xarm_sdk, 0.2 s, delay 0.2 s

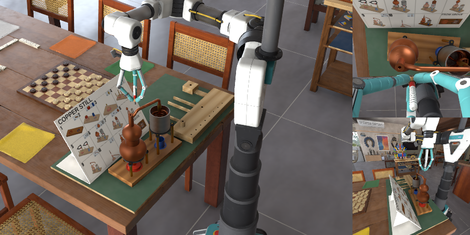R 450 -10 378, -2 -1 -100, -74 -67 2, 8, tips 0 -9 199, 9 6 199, -10 6 199. Base. Camera -121 1396 1496, 22 -75 -63, -96 -28 0
arm.set_servo_cartesian([450.0, -10.5, 377.7, 178.8, 0.2, -47.7])
arm.set_gripper_position(39)
arm.move_thumb(0.0, -8.7, 199.2)
arm.move_index(9.4, 5.7, 199.3)
arm.move_middle(-9.9, 5.7, 199.5)
base.move(0.0, 0.0, 0.0)

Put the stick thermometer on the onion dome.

arm.set_servo_cartesian([462.1, 12.4, 350.0, 179.3, 0.2, -47.7])
arm.set_gripper_position(0)
arm.move_thumb(0.0, -4.9, 197.4)
arm.move_index(3.4, 2.7, 197.4)
arm.move_middle(-1.9, 1.7, 196.5)
